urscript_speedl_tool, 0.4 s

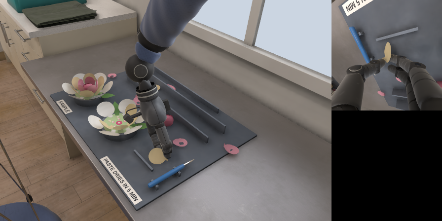R 15 588 594, 28 94 -20, -28 28 92, 6, tips 0 -15 177, 15 14 179, -15 13 178. Base. Camera 634, 2 60 80, 100 -3 0

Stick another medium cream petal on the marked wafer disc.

speedl(in_tool([-0.012, 0.007, -0.021, -0.14, 0.38, 0.06]), a=5)
rq_move(239)
set_thumb([0.000, 0.000, 0.000])
set_index([0.000, 0.000, 0.000])
set_middle([0.000, 0.004, 0.000])
set_base([0.000, 0.000, 0.000])
